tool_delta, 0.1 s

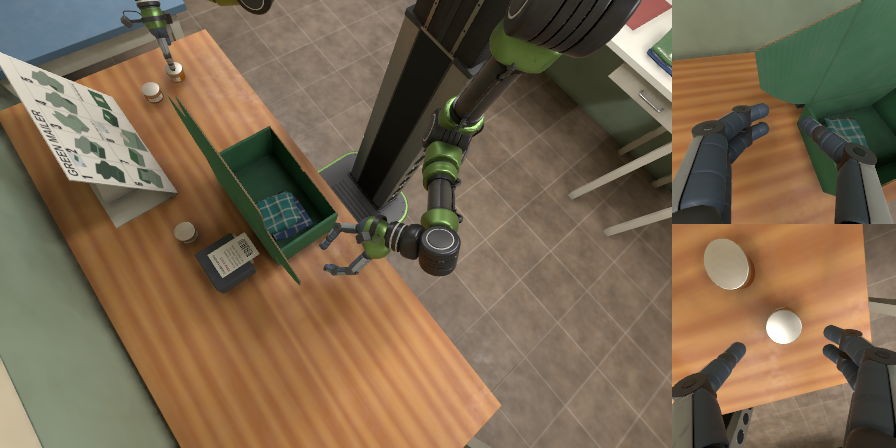R -443 834 841, -4 100 -2, -38 0 93, 86, tips 0 -52 146, 12 51 147, -12 51 147. L 68 682 158, -78 57 -24, -29 0 96, 33, tips 0 26 145, 12 -25 147, -12 -24 147. Base. Camera 934, 11 94 32, 99 -12 0

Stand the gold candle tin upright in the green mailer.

R499501505500500500499t500502500i500500500m500499500 L500500500500500500501t500500500i500501500m500500500 B500500500
